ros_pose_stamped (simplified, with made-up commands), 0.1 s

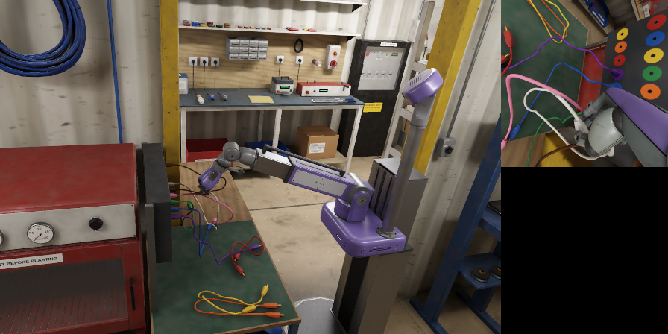R 719 -118 310, 11 -61 -78, 71 60 -37, 15, tips 14 31 122, 23 60 122, 5 60 123, -8 29 64, -17 31 57. Base. Camera 988 1286 1157, -28 -85 -45, -96 28 8
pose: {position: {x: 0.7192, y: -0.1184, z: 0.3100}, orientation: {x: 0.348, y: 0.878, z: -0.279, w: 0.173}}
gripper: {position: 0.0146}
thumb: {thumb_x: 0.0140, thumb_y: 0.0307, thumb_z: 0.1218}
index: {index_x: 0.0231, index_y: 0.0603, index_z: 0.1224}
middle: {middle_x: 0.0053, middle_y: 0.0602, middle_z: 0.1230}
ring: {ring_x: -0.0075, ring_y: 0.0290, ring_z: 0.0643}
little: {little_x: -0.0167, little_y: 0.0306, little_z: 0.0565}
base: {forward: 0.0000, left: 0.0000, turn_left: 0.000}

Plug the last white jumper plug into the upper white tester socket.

pose: {position: {x: 0.7521, y: -0.1053, z: 0.3441}, orientation: {x: 0.214, y: 0.913, z: -0.286, w: 0.195}}
gripper: {position: 0.0005}
thumb: {thumb_x: 0.0185, thumb_y: 0.0624, thumb_z: 0.1075}
index: {index_x: 0.0214, index_y: 0.0447, index_z: 0.1175}
middle: {middle_x: 0.0050, middle_y: 0.0434, middle_z: 0.1150}
ring: {ring_x: -0.0079, ring_y: 0.0288, ring_z: 0.0634}
little: {little_x: -0.0166, little_y: 0.0307, little_z: 0.0578}
